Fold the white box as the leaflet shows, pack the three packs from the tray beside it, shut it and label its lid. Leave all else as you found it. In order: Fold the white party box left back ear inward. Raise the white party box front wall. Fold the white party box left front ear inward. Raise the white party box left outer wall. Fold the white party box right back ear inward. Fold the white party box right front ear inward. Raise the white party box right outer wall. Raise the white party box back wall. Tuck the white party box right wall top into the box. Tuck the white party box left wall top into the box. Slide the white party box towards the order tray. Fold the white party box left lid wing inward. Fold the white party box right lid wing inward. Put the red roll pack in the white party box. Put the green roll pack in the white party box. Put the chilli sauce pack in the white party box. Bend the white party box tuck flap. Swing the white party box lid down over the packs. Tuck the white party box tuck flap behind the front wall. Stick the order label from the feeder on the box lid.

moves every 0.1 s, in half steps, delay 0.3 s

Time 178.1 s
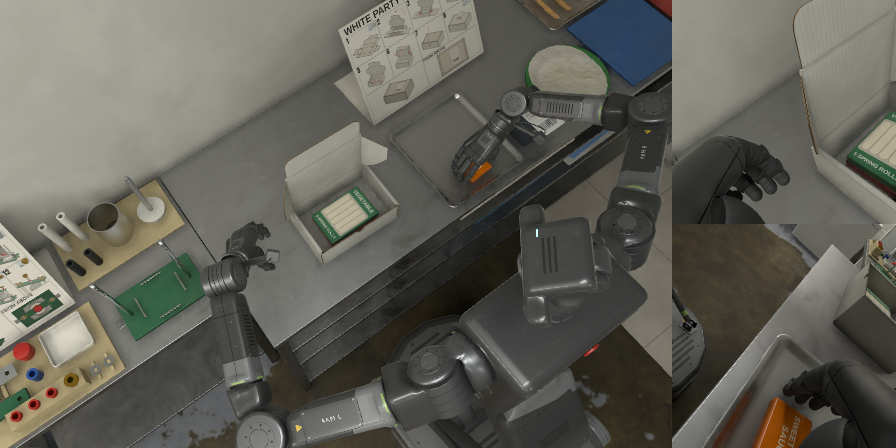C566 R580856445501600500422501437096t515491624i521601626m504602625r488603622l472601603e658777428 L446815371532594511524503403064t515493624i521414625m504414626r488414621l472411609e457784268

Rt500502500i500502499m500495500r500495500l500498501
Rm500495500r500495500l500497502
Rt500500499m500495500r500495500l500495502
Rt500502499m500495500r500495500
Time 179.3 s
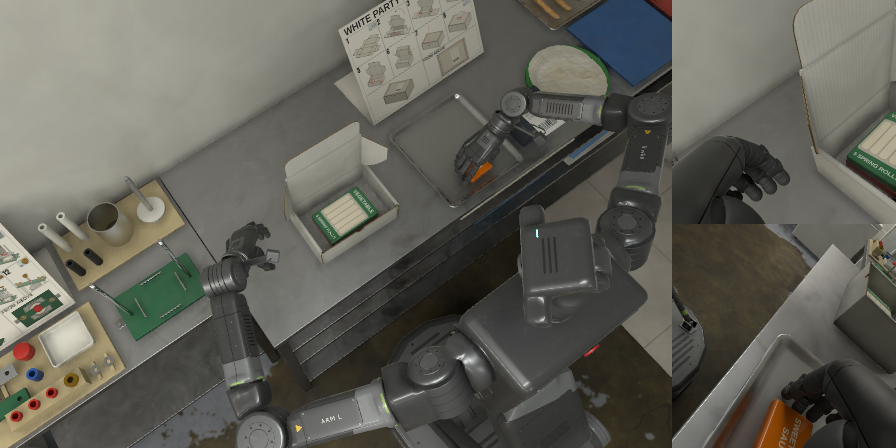C566 R580856444500600500422501437078t516502624i521600626m504589625r488589622l472589609e658777428 L446815371532594511524504403064t515493624i521414625m504414626r488414621l472411609e457784268

Rt500513500m500495499r500499500
Rt500510500m500492500r500497500
Rm500491499
Rm500490499
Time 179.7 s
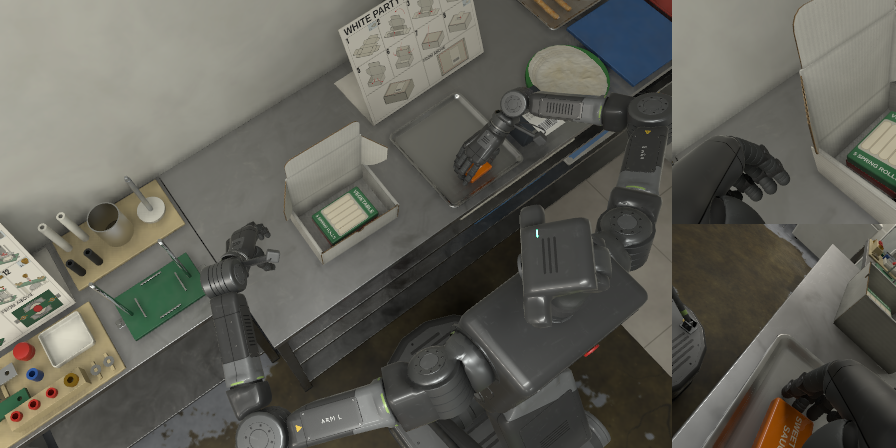C566 R580856444500600500422501437074t516506625i521597627m504592625r488592622l472593608e658777428 L446815371532594511524504403064t515493624i521414625m504414626r488414621l472411609e457784268

Rt498510499
Ri500499500r500497500
Rl500499500
Rt498512499i500498500m501490499l500499501
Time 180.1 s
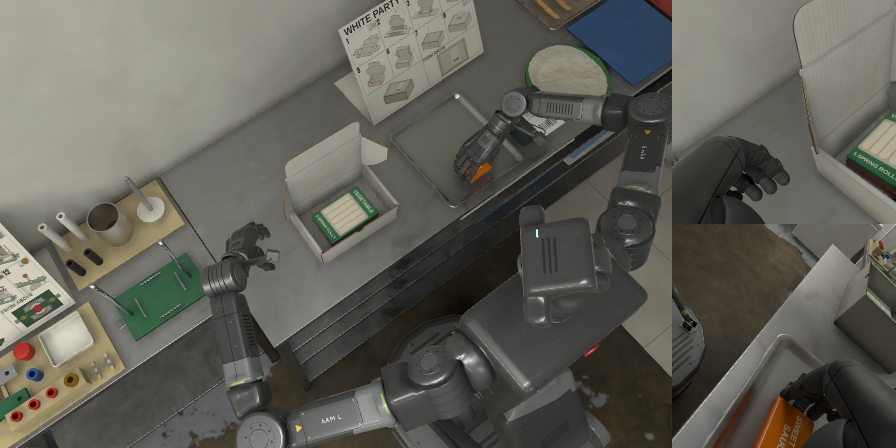C566 R580856444500600500422501437073t517506625i521596627m504591625r487591621l472593608e658777428 L446815371532594511524504403064t515493624i521414625m504414626r488414621l472411609e457784268

hold
R500494500
R501476499
R499454499500502500500
R487444490500512500500
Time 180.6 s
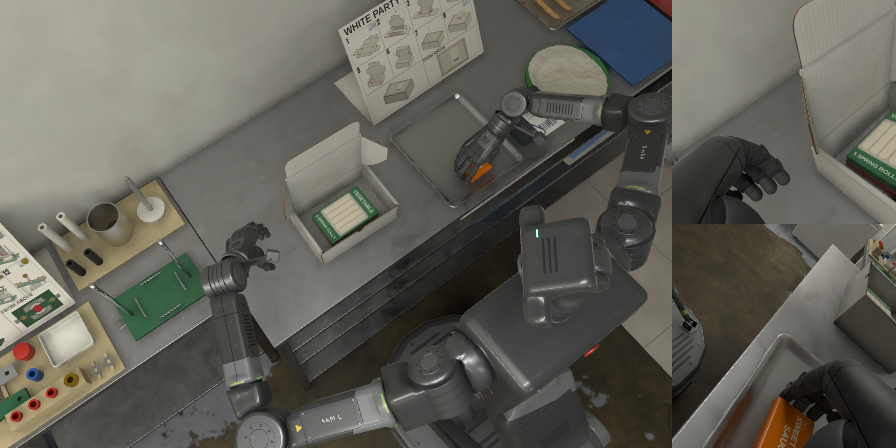C566 R580856444500600500422501437071t516506624i521593627m504591625r487591621l472592608e658777428 L446815371532594511524504403064t515493624i521414625m504414626r488414621l472411609e457784268

R475446480500522500500
R464448471500532500500e511474497
R455448468500536500500e506472500
R451452467500538500500
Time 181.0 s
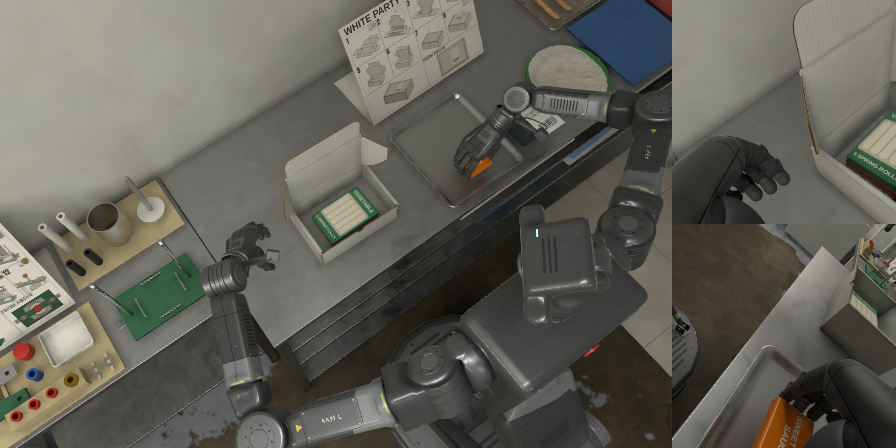C566 R578848443501600500419501441071t516506624i521593627m504591625r487591621l472592608e660775428 L446815371532594511524503403064t515493624i521414625m504414626r488414621l472411609e457784268

R450454465499540501500
R447458465499540501500
R443466464500540500500
R435476462500540500500
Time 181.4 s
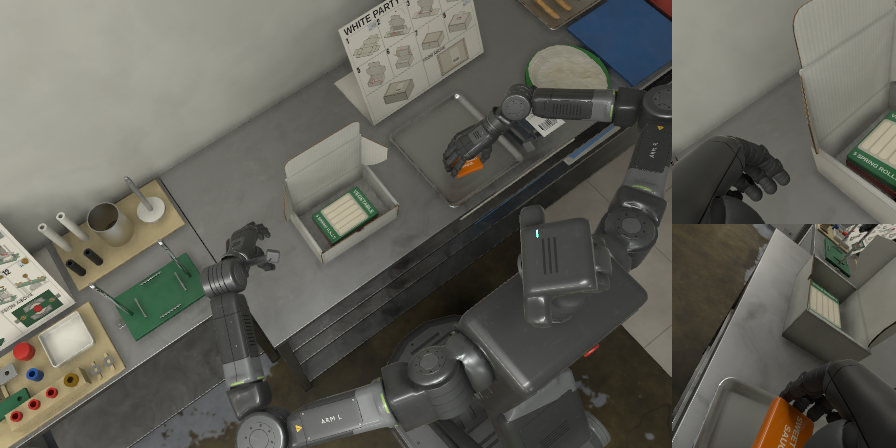C566 R569838437501600500407501463071t516506624i521593627m504591625r487591621l472592608e662770427 L446815371532594511524504403064t515493624i521414625m504414626r488414621l472411609e457784268

R430482462500542500500t497513500r501497500l500499500
R427488462500542500500
R424488462500540500500e426496524
R426490461499540501500e415500521
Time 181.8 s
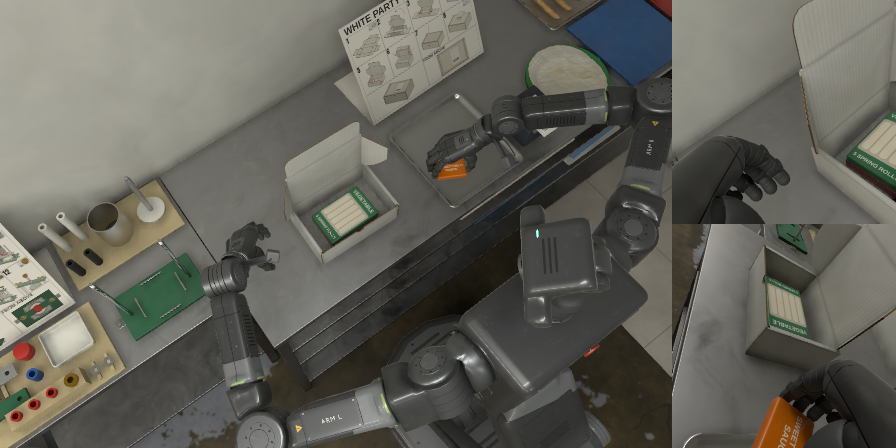C566 R557832430501600500400501491071t516506624i521593627m504591625r487591621l472592608e657767430 L446815371532594511524504403064t515493624i521414625m504414626r488414621l472411609e457784268

R426490461500540503500e412506519
R427492462500542503500e408512514
R426492464501542501500
R418492468500540500500
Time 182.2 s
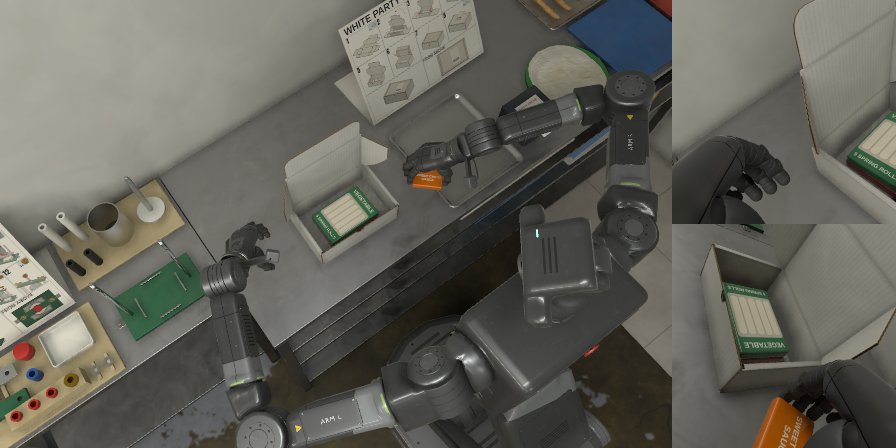C566 R541830422501600500402501519072t515505624i521593627m504591625r488591621l472591608e642766435 L446815371532594512524504403064t515493624i521414625m504414626r488414621l472411609e457783268

R414496472500540500500
R408500477500540500500t500513500
R403504483501540501500e376510473
R400504486501540501500e373508461
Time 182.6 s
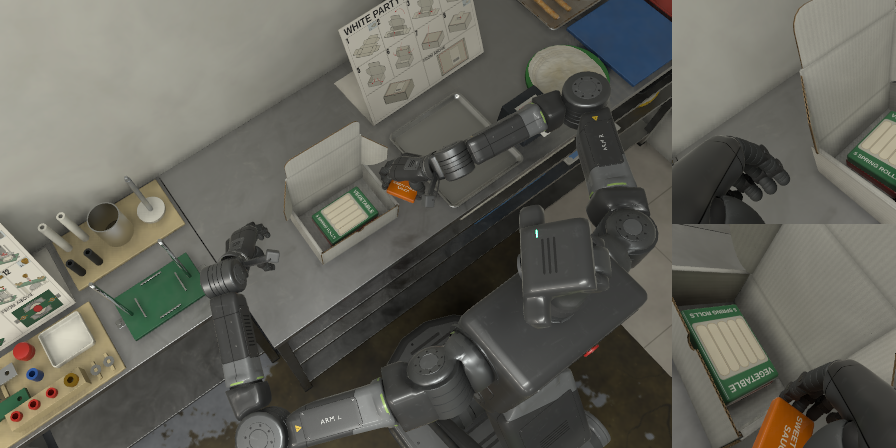C566 R522829414501600500413501549072t515505624i521593627m504591625r488591621l472591608e615770436 L446815371532594511524504403064t515493624i521414625m504414626r488414621l472411609e457784268

R400504489501540501500e378508452
R398504487500540500500e381512440
R408504489500536500500e393508436
R444502491501524501500
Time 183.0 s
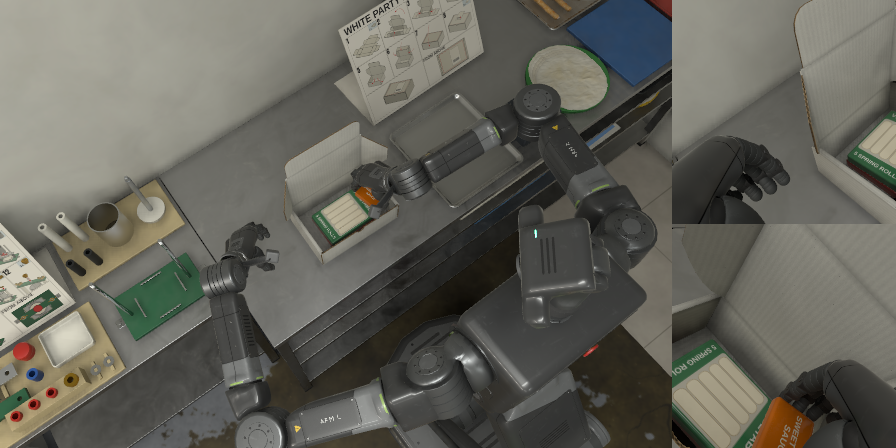C566 R504830412501600500428501569071t515506624i521593627m504591625r488591621l472591608e596771431 L446815371532594511524503403064t515493624i521414625m504414626r488414621l472411609e457784268

R482498498
R503496503
hold
hold
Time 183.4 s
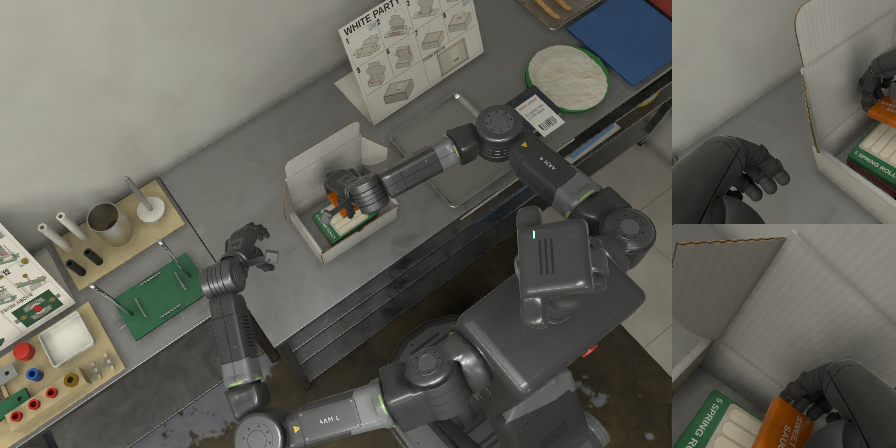C566 R488831409501600500444501583071t516506625i521593627m504591625r488591621l472591608e575773420 L446815371533594511524504403064t515493624i521414625m504414626r488414621l472411609e457784268

hold
R501526499
R501552499
R504560499
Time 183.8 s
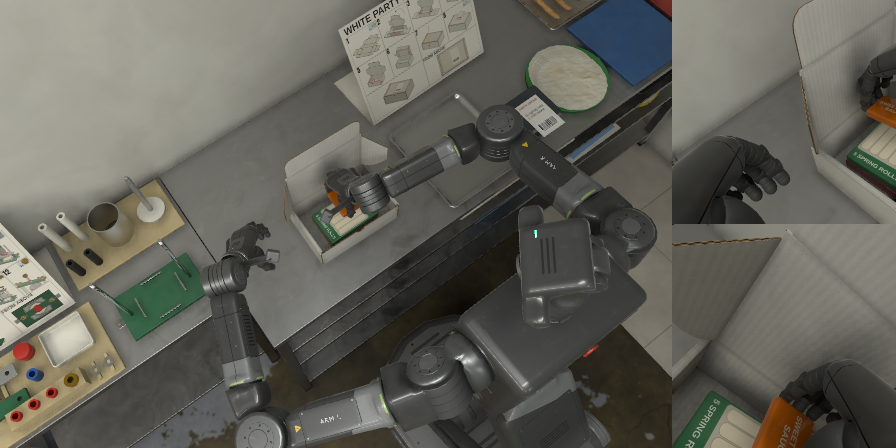C566 R488831410500600500444500583071t516506625i521593627m504591625r488591621l472591608e575773420 L446815371532594511524504403064t515493624i521414625m504414626r488414621l472411609e457784268

R503550500
R503538500
R501528499
R501512499
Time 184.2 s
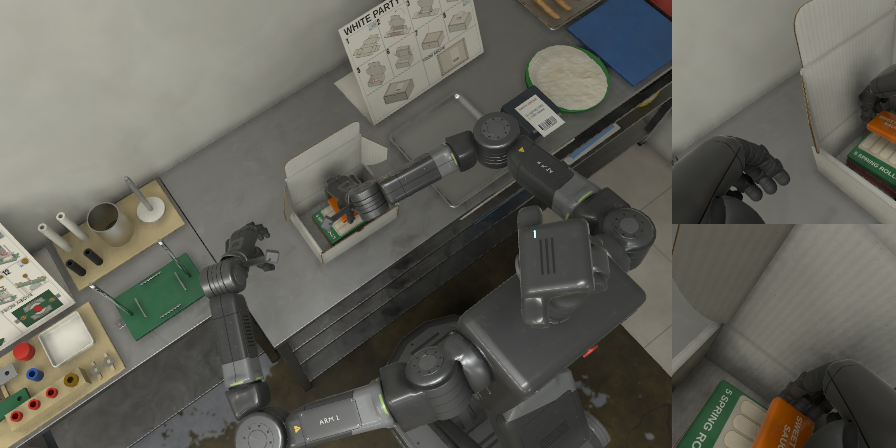C566 R488841410501600500444500583071t516506625i521593627m504591625r488591621l472591608e575778419 L446815371533594511524504403064t515493624i521414625m504414626r488414621l472411609e457784268

hold
hold
hold
hold
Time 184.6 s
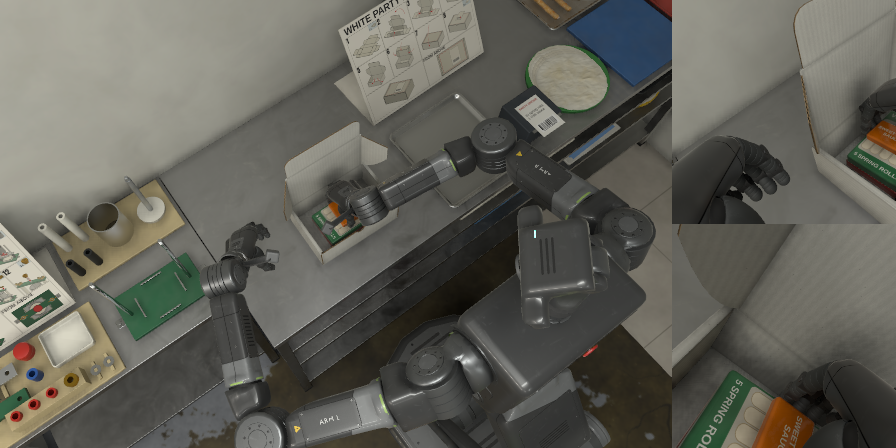C566 R488846409500600500444500583071t516506625i521593627m504591625r488591621l472591608e575782418 L446815371533594512524504403064t515493624i521414625m504414626r488414621l472411609e457784268

R506498500
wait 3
Rt499506500m500495500r500499500
Rt500499500m500499500r500499500
Ri500501500m500501500r500501500l500501500
Rt500499500i500502500m500502500r500502500l500502500
Rt500499500i500503500m500503500r500503500l500503499
Rt500498500i500503500m500503500r500503500l500503499
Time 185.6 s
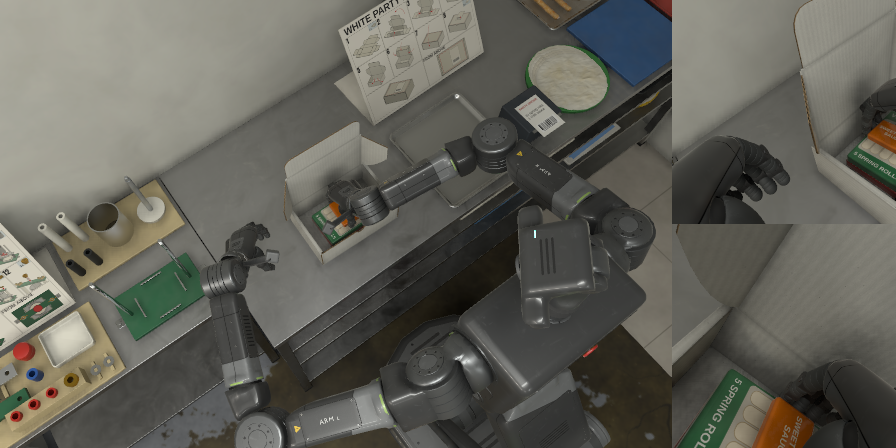C566 R488846410500600500444500583073t516504624i521593627m504591625r488591621l472591608e575782418 L446815371533594511524504403064t515493624i521414625m504414626r488414621l472411609e457784268

Rt500489500i500509497m500509500r500509500l500508497
Ri500509497
Rm500505500l500507497
Ri500502500
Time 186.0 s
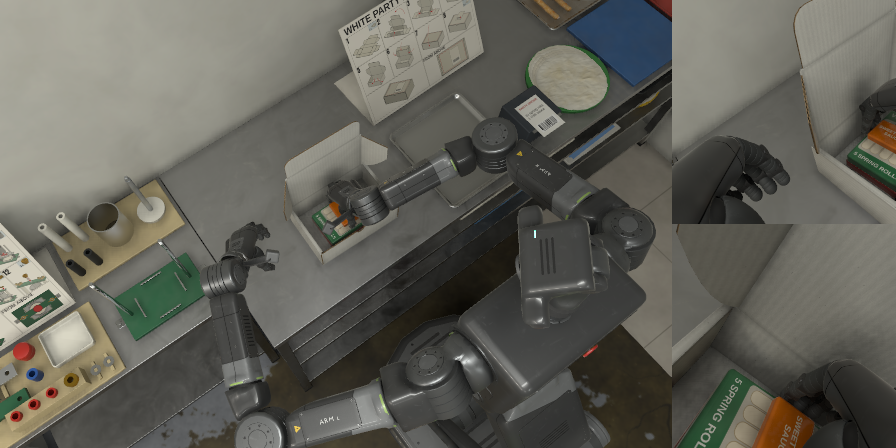C566 R488846410501600500444500583083t516500625i521598626m504596625r488596621l472595607e575782418 L446815371533594511524504403064t515493624i521414625m504414626r488414621l472411609e457784268

R503496500i500499501
Ri500497501
R503482500i500496501
R503458500e500474506
